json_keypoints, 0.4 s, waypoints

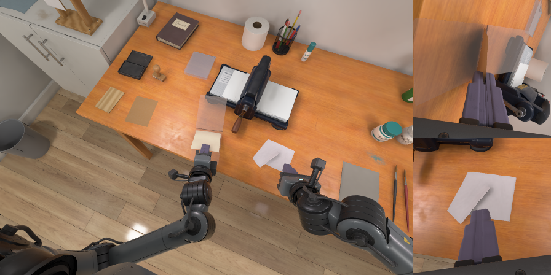R 434 -166 126, 62 17 -77, 26 -97 0, 0. L 413 108 76, 79 21 -57, 55 14 82, 2. Base. Head 22 69. Camera 212 21 754, 33 14 -93, 38 -93 0
{"right": {"points": [359.3, -186.7, 217.7, 431.1, -156.8, 125.7, 436.2, -176.1, 125.7]}, "left": {"points": [318.4, 82.9, 144.5, 419.4, 109.9, 84.7, 407.4, 106.9, 67.0]}, "base": [0.0, 0.0, 0.000], "head": [0.389, 1.201]}

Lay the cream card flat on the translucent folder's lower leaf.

{"right": {"points": [359.2, -186.5, 218.0, 430.9, -156.4, 126.1, 436.2, -176.2, 126.0]}, "left": {"points": [302.3, 79.7, 115.4, 403.0, 106.3, 54.9, 391.9, 103.4, 38.5]}, "base": [0.0, 0.2, 0.000]}
